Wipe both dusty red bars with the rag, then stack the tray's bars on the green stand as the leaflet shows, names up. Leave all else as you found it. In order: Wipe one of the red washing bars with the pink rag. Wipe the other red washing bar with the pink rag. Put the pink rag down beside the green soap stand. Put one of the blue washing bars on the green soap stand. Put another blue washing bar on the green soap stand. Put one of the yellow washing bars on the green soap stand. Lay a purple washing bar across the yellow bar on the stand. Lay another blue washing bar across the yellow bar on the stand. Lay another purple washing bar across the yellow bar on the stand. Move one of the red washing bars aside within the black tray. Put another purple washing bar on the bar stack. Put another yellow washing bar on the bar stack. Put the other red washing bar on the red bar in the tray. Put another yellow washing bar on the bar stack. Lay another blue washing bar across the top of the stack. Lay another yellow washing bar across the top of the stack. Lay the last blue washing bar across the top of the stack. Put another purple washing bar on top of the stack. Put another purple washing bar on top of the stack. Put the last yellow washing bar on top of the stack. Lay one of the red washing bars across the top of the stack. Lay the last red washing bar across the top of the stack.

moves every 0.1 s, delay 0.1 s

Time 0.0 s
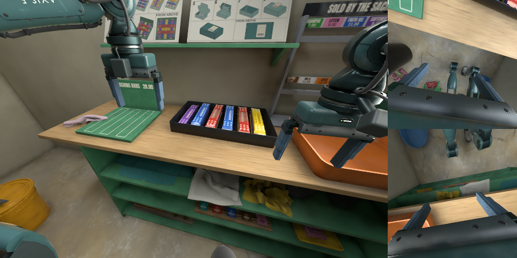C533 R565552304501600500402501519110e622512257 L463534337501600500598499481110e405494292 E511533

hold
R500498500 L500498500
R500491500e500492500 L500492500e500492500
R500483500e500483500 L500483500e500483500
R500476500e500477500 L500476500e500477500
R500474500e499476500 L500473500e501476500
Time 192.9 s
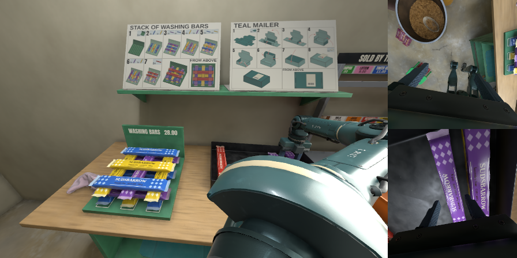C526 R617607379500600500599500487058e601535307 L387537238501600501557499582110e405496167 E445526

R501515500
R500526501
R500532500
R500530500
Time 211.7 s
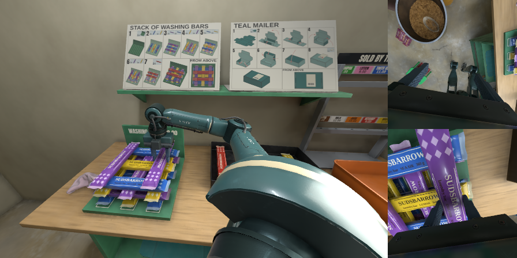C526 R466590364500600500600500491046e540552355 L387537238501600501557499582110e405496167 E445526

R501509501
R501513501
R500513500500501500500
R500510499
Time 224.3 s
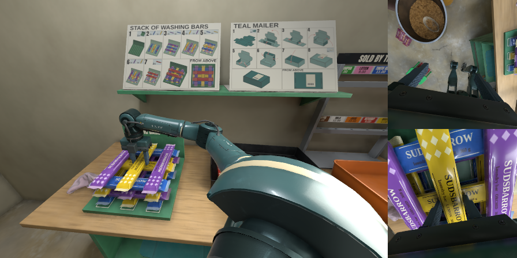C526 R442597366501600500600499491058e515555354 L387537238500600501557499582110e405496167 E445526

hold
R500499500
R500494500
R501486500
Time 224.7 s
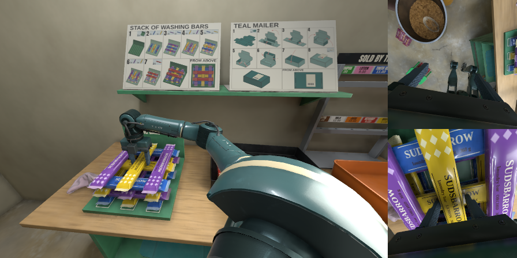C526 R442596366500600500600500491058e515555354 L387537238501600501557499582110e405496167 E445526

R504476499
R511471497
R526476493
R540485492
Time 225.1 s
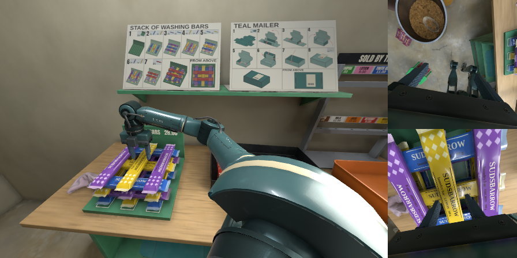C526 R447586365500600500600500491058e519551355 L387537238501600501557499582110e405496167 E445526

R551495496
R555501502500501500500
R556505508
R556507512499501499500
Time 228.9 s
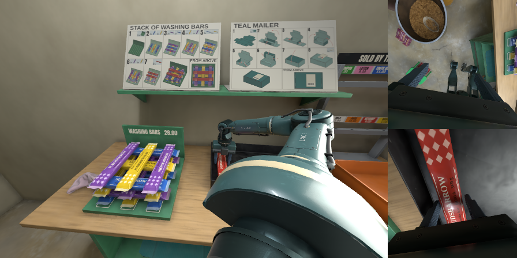C526 R539616389500600499599500487049e583536334 L387537238501600501557499582110e405496167 E445526

R500499500500500500460
R501499500500500500490
R500499500500500500490
R500496500500500500490
R500490500
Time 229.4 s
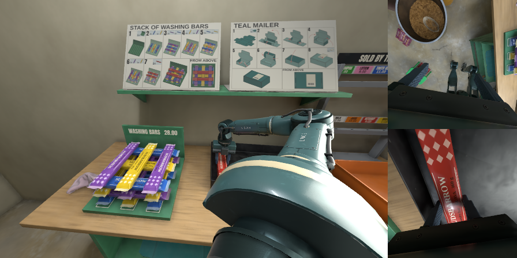C526 R539616389500600499599500487046e583536334 L387537238501600501557499582110e405496167 E445526

R500479500
R499467500
R494459497501499500500e506500494
R486458490501497500500
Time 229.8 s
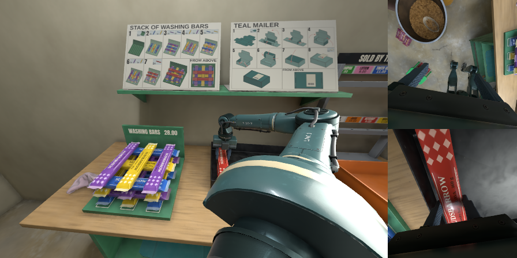C526 R538605389500600500599500488046e585535332 L387537238500600501557499582110e405496167 E445526

R477464483500493500500
R471473478499487500500
R467480476500482500500
R466485475500481500500
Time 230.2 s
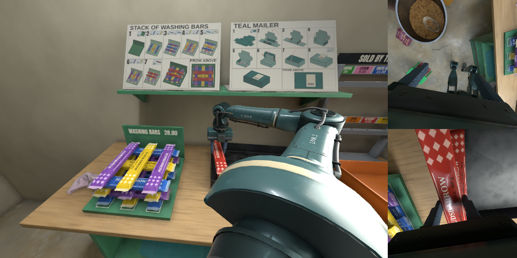C526 R527592381500600500600500505046e585536332 L387537238500600501557499582110e405496167 E445526

R466487475500481500500
R467487475499481500500
R467487475499480500500
R466488476500481501500
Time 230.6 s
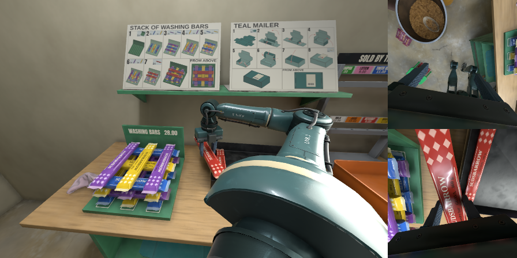C526 R514587371501600500595499532046e581538337 L387537238500600501557499582110e405496167 E445526

R465488478500481501500
R463488481500481500500
R462489485499480500500
R460490488500480500500
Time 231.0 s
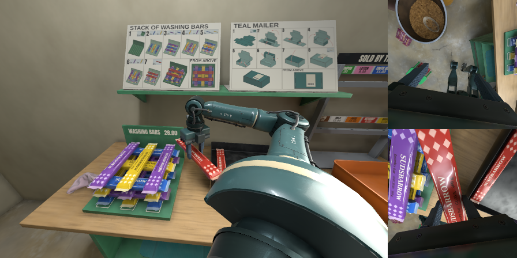C526 R499583363501600500582500557046e570543345 L387537238500600501557499582110e405496167 E445526

R460491493500481500500
R458492497500481501500
R458494502500481501500e456508516
R458495508501481500500e456505513
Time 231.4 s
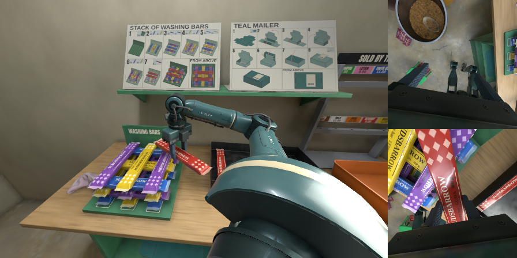C526 R482580361500600499563500578046e553548353 L387537238500600501557499582110e405496167 E445526

R460496512501481500500
R461497515500481500500
R462499518500481501500e460498505
R462499521500481501500e462492503
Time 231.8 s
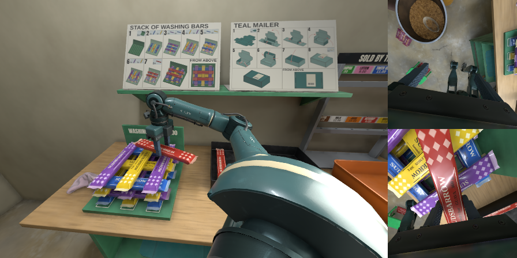C526 R465579367501600499539501592046e535548356 L387536238500600501557499582110e405496167 E445526

R463499522501481501500
R462500523501481500500
R464503521501485500500
R467505519501491501500
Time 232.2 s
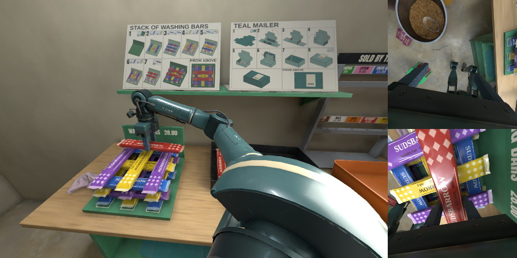C526 R450579376501600499514501599046e518546355 L387537238500600501557499582110e405496167 E445526

R476507515501495501500
R487510509
R495510504
R499507501
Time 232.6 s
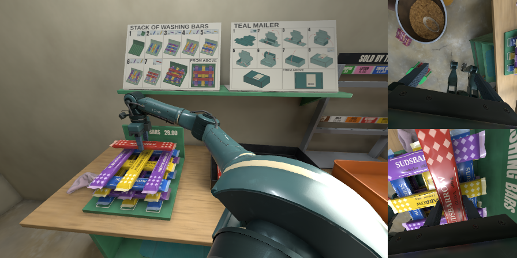C526 R443584380500600499509501600046e511547354 L387537238500600501557499582110e405496167 E445526

R500503500
hold
R500499500
hold
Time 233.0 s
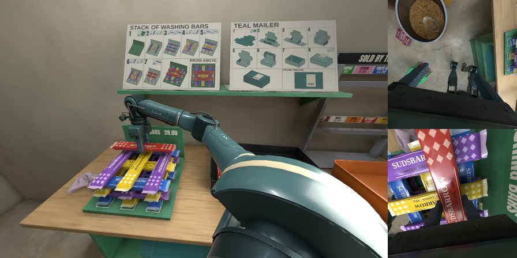C526 R442585380500600499509501600046e511547354 L387537238501600501557499582110e405496167 E445526

hold
R501503499
R502508498
R502513498
R501513499
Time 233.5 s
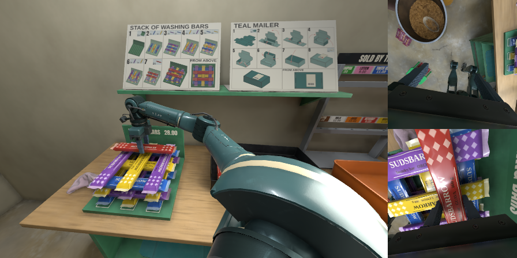C526 R443588379500600500509500600046e512549354 L387537238501600501557499582110e405496167 E445526

R500510499501500500500
R500506500501500500512
hold
hold
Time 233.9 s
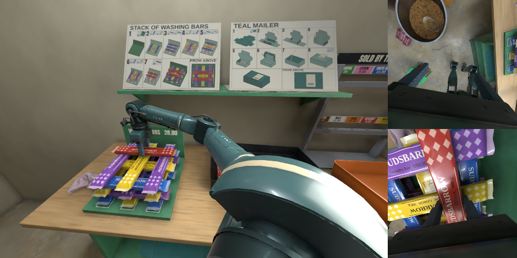C526 R443591379500600500509500600056e512550354 L387537238500600501557499582110e405496167 E445526

R500501500
R500499500
R500494500
R501486500
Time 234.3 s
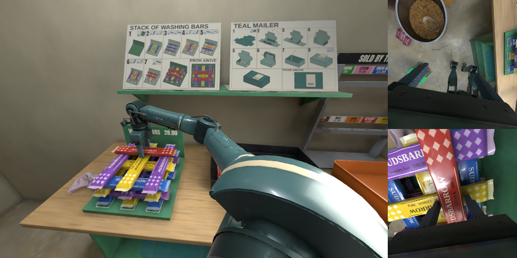C526 R443590379500600500509500600058e513550354 L387537238501600501557499582110e405496167 E445526

R507477498
R515472496500501500500
R528477492500506500500
R538485489499512500500
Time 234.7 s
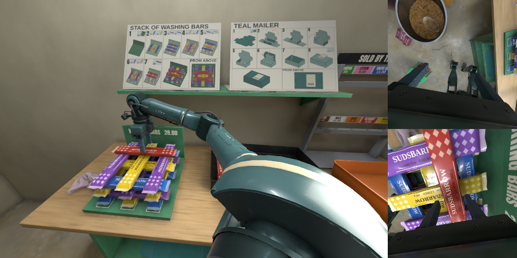C526 R449580378500600501512499599058e518547356 L387537238501600501557499582110e405496167 E445526

R543493488499517500500
R542497488499519500500
R540500488499520500500
R540501490499520500500
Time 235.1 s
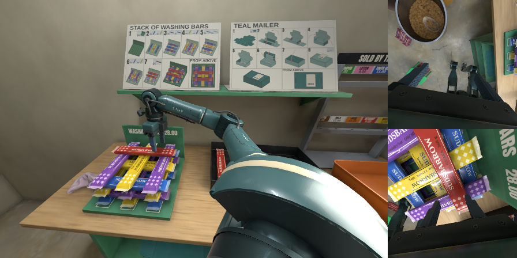C526 R466578373500600500537500593058e536547356 L387537238501600501557499582110e405496167 E445526

R540502491499520500500
R540502492499521500500
R540503494499521500500
R540505497500520500500
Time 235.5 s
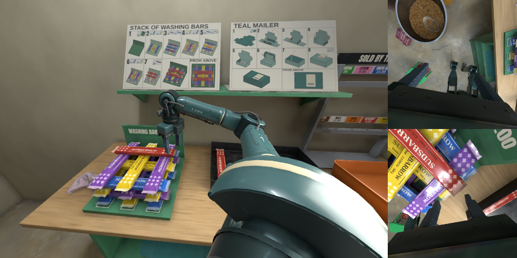C526 R483579370499600500563500578058e553546353 L387537238501600501557499582110e405496167 E445526

R540506500500520500500
R539507502499520500500
R539509504499520500500
R539511507500520499500
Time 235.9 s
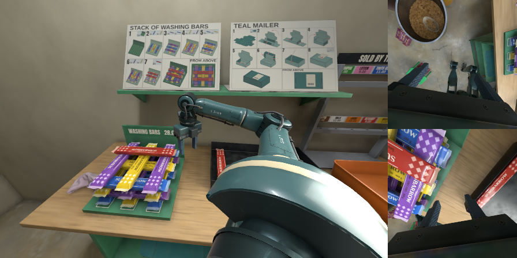C526 R499582370499600500583501556058e569543345 L387537238501600501557499582110e405496167 E445526

R538512510500520499500
R536513512500520500500
R535514515500520500500
R534515517500520500500
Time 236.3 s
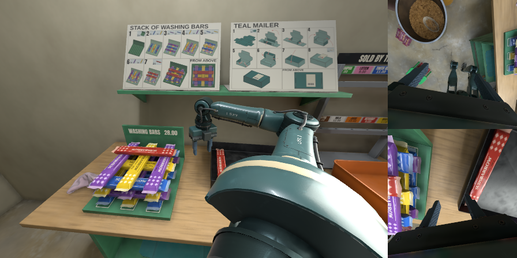C526 R514588375500600500595500530058e580539338 L387537238501600501557499582110e405496167 E445526

R533516518500520500500e513497488
R532516519500520500500
R532517519500520500500
R533518519500519500500
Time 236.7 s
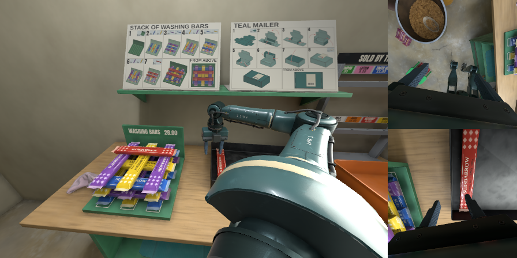C526 R528594383500600500600500501058e585537333 L387537238501600501557499582110e405496167 E445526

R531520518500514500500
R526520515500508500500
R516519510500504500500
R508515505
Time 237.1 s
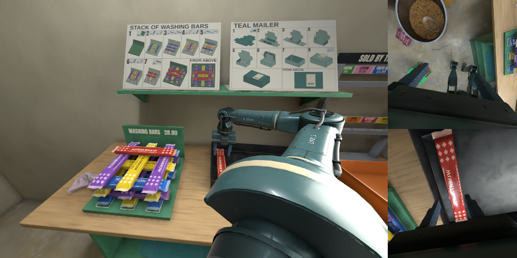C526 R538603389499600500599500487058e586536331 L387536238500600501557499582110e405496167 E445526

R502510501
R500506500
R500503500
R500502500
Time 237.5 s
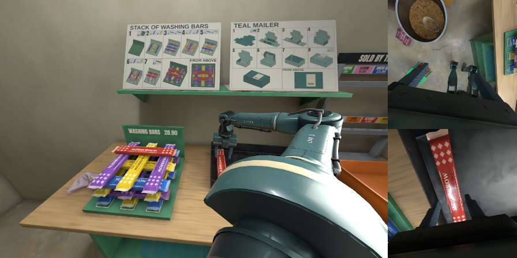C526 R539606389499600500599500486058e586536332 L387537238501600501557499582110e405496167 E445526

hold
R500501500
hold
hold
R500506500
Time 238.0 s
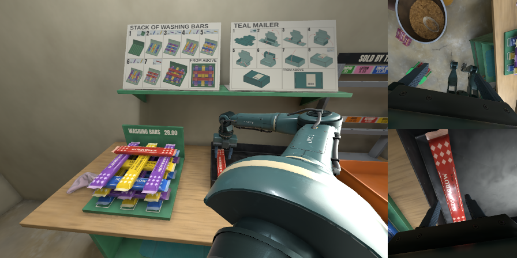C526 R539606389500600500599500486058e586536332 L387537238501600501557499582110e405496167 E445526

R500514500
R500525501500499499500
R500532501
R500530500
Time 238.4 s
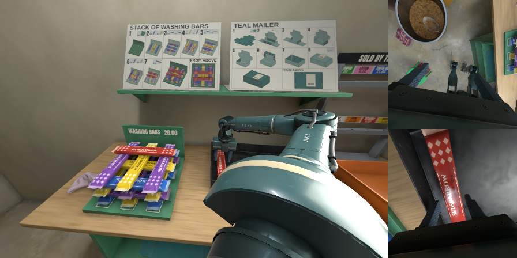C526 R539616390501600500599499487058e584537334 L387537238501600501557499582110e405496167 E445526

R501522500
R501511500
R500504500
hold
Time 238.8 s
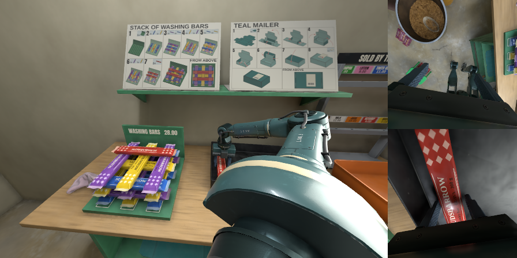C526 R539622390501600500599499487058e582538335 L387537238501600501557499582110e405496167 E445526

hold
R500500500500500500460
R500499500500500500460
R500499500500500500460
R500500500500500500490
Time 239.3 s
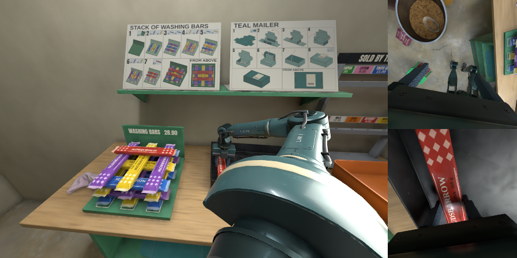C526 R539622390501600500599499487047e582538335 L387537238501600501557499582110e405496167 E445526

R500499500500500500490
R500493500500500500490
R500485500
R499470500e508498492
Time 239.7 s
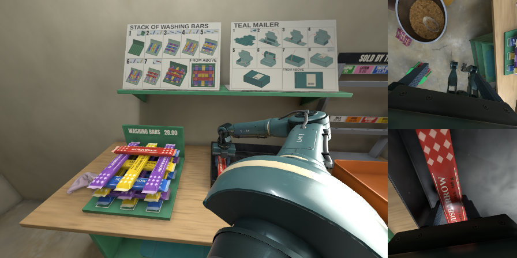C526 R539619389501600500599499487046e583537334 L387536238501600501557499582110e405496167 E445526

R499458500e509499491
R496451497
R492452493500498500500
R482459484500493500500
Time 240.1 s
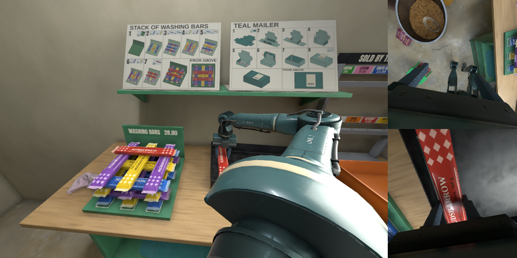C526 R538601388500600500599500488046e586536331 L387537238500600501557499582110e405496167 E445526

R473467477500487500500
R468475473500483500500
R468481473500481500500
R468484473500480500500
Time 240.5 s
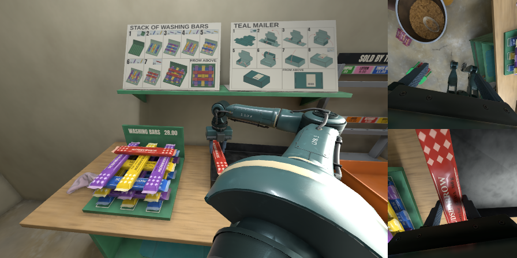C526 R526590378501600501599499510046e586536332 L387537238501600501557499582110e405496167 E445526

R467485474500480500500
R466486475500480500500
R465487476499480501500
R464488478499480501500
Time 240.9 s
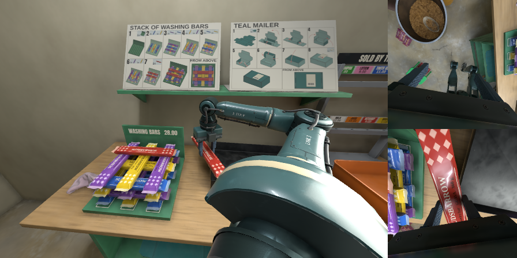C526 R512584368500600501592500539046e581538337 L387537238500600501557499582110e405496167 E445526

R462489480500480500500
R461490482500480500500
R460491484500480500500
R459492486500480500500
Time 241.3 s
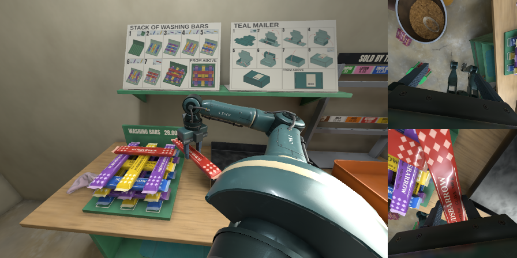C526 R496580360500600500577500564046e568543346 L387537238500600501557499582110e405496167 E445526

R458493489500480500500e460508520
R457495491500480500500e458504518
R457496493500480501500e456504514
R457498495500481500500
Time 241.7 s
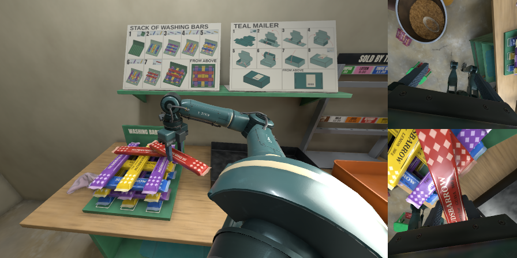C526 R478578356500600500555500583046e550546353 L387536238501600501557499582110e405496167 E445526

R457498497500481500500
R457499498501480501500
R457499498500480501500e459497503
R455500498500481500500e458494501
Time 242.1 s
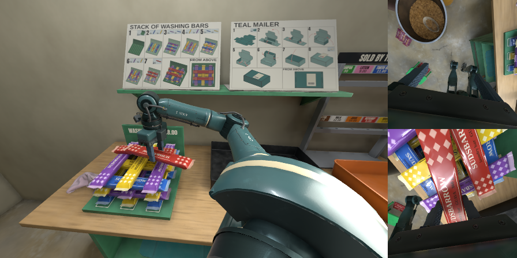C526 R461578355500600500529500596046e532547356 L387537238500600501557499582110e405496167 E445526

R455501498501482500500e459494499
R458504498501487501500
R464505499500492501500
R478509499
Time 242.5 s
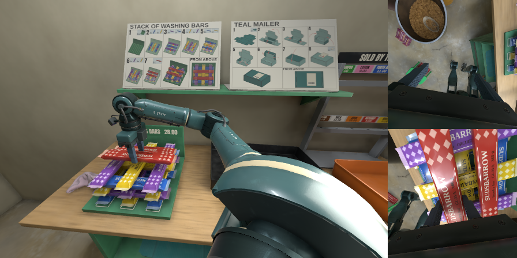C526 R443579354500600500510500600046e516545355 L387536238501600501557499582110e405496167 E445526

R490512500
R498509500
R500505500
hold
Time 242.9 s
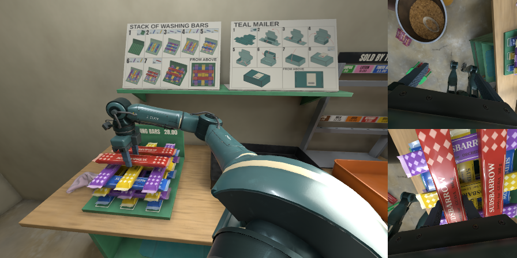C526 R440583354500600500509500600046e514547355 L387536238500600501557499582110e405496167 E445526

hold
hold
R501504500
R501509500
R501513500
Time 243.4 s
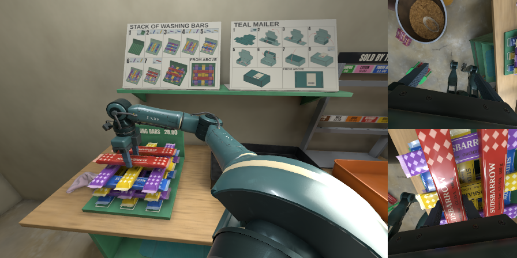C526 R441585354500600500510500600046e514548355 L387536238501600501557499582110e405496167 E445526

R500512500500499500500
R500509500
R500506499500500500512
hold
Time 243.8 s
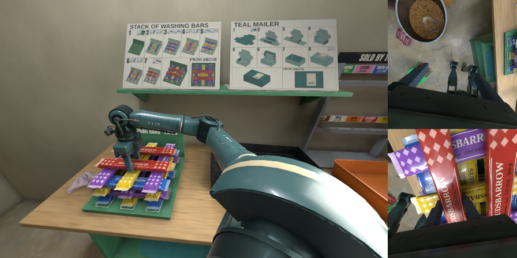C526 R441590355500600500509500600047e515550355 L387536238501600501557499582110e405496167 E445526

R500502500
hold
R500499500
R500493500
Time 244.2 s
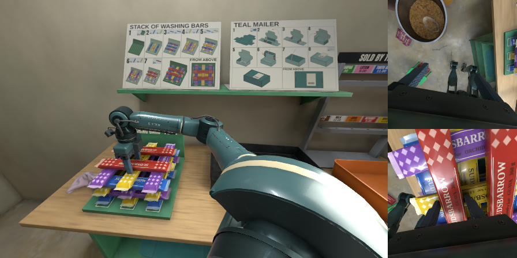C526 R441590355500600500509500600058e515550355 L387536238501600501557499582110e405496167 E445526

R501486500
R506477500
R514472500
R530475501
